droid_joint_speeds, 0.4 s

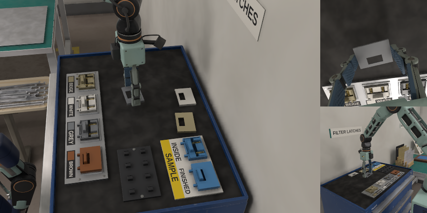R joints -10 33 -19 99 14 50 -21, 536 -39 56, 1 0 -100, 11 -99 0, 77. Torso joints 434. Camera 454 -837 716, 15 73 -67, 98 -18 2

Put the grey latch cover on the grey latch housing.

[0.19, -0.36, -0.09, 0.59, -0.04, -0.25, -0.21, 0.47, 0.000]
